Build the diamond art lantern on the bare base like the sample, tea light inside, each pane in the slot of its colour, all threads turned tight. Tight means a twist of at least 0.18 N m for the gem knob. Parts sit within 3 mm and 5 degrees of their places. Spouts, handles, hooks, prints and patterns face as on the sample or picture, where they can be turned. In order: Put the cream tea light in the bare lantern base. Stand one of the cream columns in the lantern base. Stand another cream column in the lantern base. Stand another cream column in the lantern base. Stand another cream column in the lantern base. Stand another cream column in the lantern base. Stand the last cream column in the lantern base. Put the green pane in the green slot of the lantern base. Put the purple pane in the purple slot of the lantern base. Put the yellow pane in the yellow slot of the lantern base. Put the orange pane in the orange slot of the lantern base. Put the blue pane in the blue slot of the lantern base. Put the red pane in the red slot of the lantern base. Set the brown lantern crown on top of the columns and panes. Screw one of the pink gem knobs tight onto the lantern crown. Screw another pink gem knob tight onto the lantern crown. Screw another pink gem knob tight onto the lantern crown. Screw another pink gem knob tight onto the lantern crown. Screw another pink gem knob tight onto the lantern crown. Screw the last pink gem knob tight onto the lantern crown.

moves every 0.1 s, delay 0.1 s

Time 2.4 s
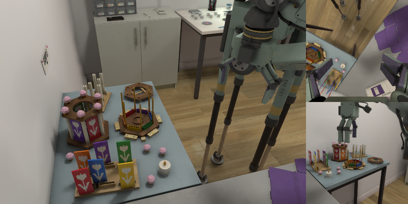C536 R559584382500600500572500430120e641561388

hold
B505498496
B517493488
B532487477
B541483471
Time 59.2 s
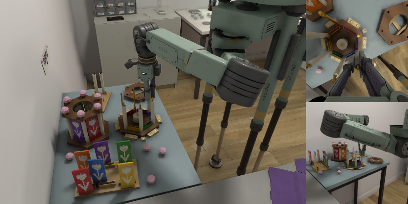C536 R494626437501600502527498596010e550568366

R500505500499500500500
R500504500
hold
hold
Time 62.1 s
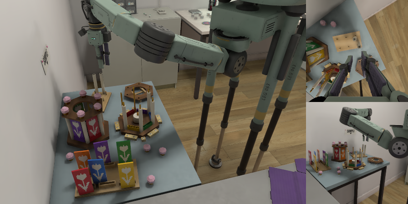C536 R443609476500600500527500596024e499559405

R490518507
R495516503
R498510501
hold
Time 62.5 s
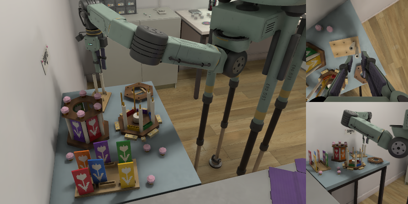C536 R439616479500600500527500596024e495563409

hold
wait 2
R501506499
R501513498
R501522498
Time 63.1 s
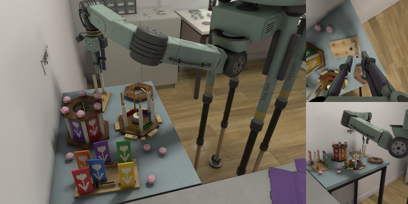C536 R439617479499600500527500596024e495563408

R500526500
R500523500
R500515500
R501510500
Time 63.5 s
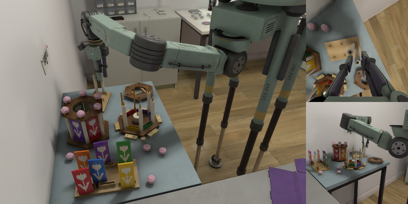C536 R439626479500600500527500596024e494567407

R500506500500500500476
R500503500
hold
hold
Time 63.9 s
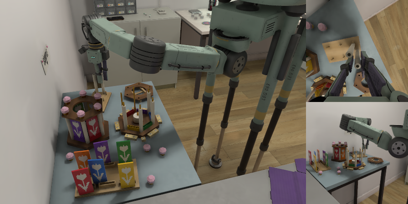C536 R439629478500600500527500596016e494569406

hold
hold
hold
hold
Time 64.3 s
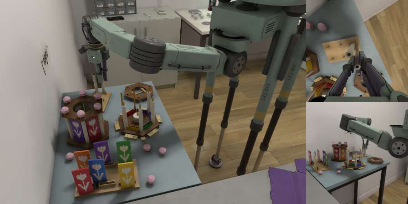C536 R439629478500600500527500596011e494569406

hold
hold
R500491500
R501480499500499500500
